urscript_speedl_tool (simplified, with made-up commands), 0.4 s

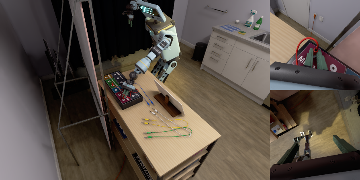R -62 719 2111, 0 100 0, -24 0 97, 110. L -101 985 1024, -42 63 -65, -84 1 55, 12. Base. Camera 1086, 0 66 75, 100 0 0

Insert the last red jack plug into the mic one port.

right: speedl(in_tool([0.000, 0.000, 0.000, 0.00, 0.00, 0.00]), a=5)
right: rq_move(0)
left: speedl(in_tool([-0.027, 0.001, 0.022, -0.02, -0.01, 0.00]), a=5)
left: rq_move(255)
set_base([0.000, 0.000, 0.000])
